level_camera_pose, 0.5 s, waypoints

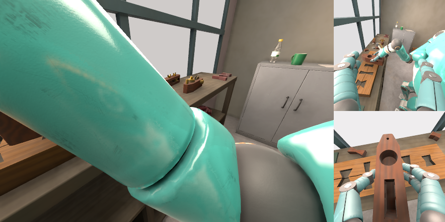R -247 76 204, -46 69 55, 77 1 64, 49, tips 0 -34 145, 12 33 146, -12 33 146. L -332 -155 -89, 61 22 76, 79 -5 -62, 126, tips 0 75 145, 12 -74 147, -12 -74 147. Base. Head -22 28. Camera 224, 0 47 88, 100 0 0
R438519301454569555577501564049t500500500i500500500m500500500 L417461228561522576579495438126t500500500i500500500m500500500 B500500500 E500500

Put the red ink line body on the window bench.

R438519301453569555577501564035t500527491i500478494m500477494 B457569491
